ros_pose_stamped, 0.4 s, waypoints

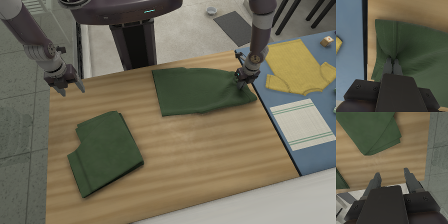R 323 -291 185, 0 -1 -100, 0 -100 1, 65. L 368 466 18, 2 0 -100, 1 -100 0, 7. Base. Camera 828 -16 841, -44 10 -89, 23 97 -1
right_pose: {position: {x: 0.3225, y: -0.2909, z: 0.1849}, orientation: {x: 1.000, y: 0.001, z: 0.001, w: 0.003}}
right_gripper: {position: 0.0654}
left_pose: {position: {x: 0.3676, y: 0.4659, z: 0.0176}, orientation: {x: 1.000, y: 0.004, z: 0.008, w: 0.001}}
left_gripper: {position: 0.0074}
base: {forward: 0.0000, left: 0.0000, turn_left: 0.000}

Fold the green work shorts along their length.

right_pose: {position: {x: 0.3228, y: -0.2904, z: 0.1849}, orientation: {x: 1.000, y: 0.001, z: 0.001, w: 0.003}}
left_pose: {position: {x: 0.3671, y: 0.4622, z: 0.0296}, orientation: {x: 1.000, y: 0.005, z: 0.006, w: 0.007}}
left_gripper: {position: 0.0077}
base: {forward: 0.0000, left: -0.0001, turn_left: 0.000}
